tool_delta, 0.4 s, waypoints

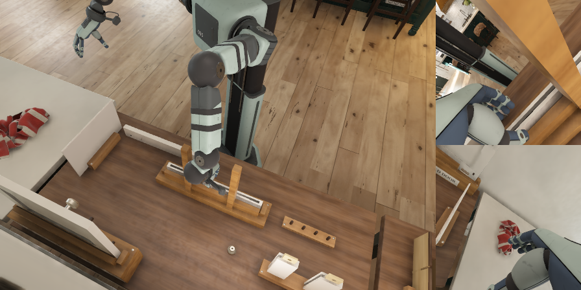R -440 659 893, 0 100 0, -82 0 -58, 81, tips 13 -10 103, 18 89 104, 3 90 105, -11 90 102. L 10 872 471, -1 100 -6, -39 -6 -92, 37, tips 12 -14 104, 17 -63 106, 4 -64 105, -11 -63 102. Base. Camera 1007, 3 81 58, 100 -4 0

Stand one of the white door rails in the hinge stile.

R502500500500500500500 L534568452489502441501t500500500i500499500m499499499r500498500 B500500500
